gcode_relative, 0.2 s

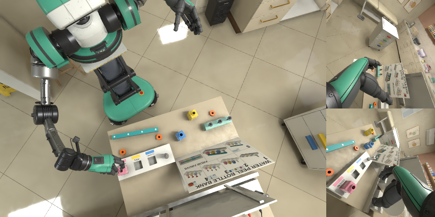R 642 -244 269, 46 -12 -88, 26 97 0, 63, tips 15 8 124, 24 85 125, 6 86 125, -10 40 66, -21 40 59. L 384 316 544, 86 -39 -34, -22 -87 44, 96, tips 15 12 123, 21 -106 124, 4 -106 125, -13 -107 122, -28 -104 102. Base. Camera 728 -26 1110, -23 15 -96, 55 84 0

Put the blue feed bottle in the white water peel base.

T1 G91 G1 X-0.3 Y0.1 Z-0.2 A0.0 B0.0 C0.0 S62.3
T2 G91 G1 X-0.1 Y-0.3 Z0.1
M100 (base) 3.2 7.3 -0.1
